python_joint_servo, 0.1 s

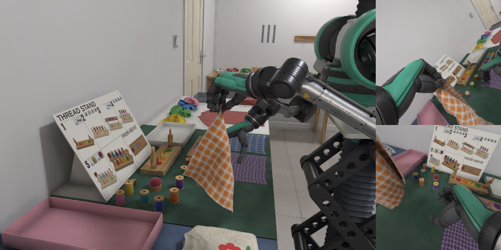R joints 22 16 -59 113 -2 -69 75, 390 112 104, 3 46 -89, 100 0 3, 47, tips 15 16 124, 21 78 125, 4 78 125, -13 78 122, -28 80 109. L joints -22 44 38 131 97 -55 -35, 405 282 316, 44 -37 -82, -63 52 -58, 0, tips 16 -43 125, 21 -53 126, 3 -47 126, -13 -47 122, -27 -49 109. Torso joints 303. Base. Camera 319 1011 496, 22 -93 -30, -97 -23 1
right.servo_j([0.381, 0.273, -1.026, 1.969, -0.027, -1.204, 1.305])
right.gripper.move(0.047)
right.move_thumb(0.015, 0.016, 0.124)
right.move_index(0.021, 0.078, 0.125)
right.move_middle(0.004, 0.078, 0.125)
right.move_ring(-0.013, 0.078, 0.122)
right.move_little(-0.028, 0.080, 0.109)
left.servo_j([-0.385, 0.770, 0.672, 2.294, 1.694, -0.957, -0.605])
left.gripper.move(0.000)
left.move_thumb(0.016, -0.043, 0.125)
left.move_index(0.021, -0.053, 0.126)
left.move_middle(0.003, -0.047, 0.126)
left.move_ring(-0.013, -0.047, 0.122)
left.move_little(-0.027, -0.049, 0.109)
torso.move(0.303)
base.move(0.000, 0.000, 0.000)

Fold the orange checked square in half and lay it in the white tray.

right.servo_j([0.331, 0.247, -1.007, 1.959, -0.086, -1.154, 1.392])
left.move_thumb(0.017, -0.061, 0.117)
left.move_index(0.020, -0.043, 0.122)
left.move_middle(0.005, -0.041, 0.122)
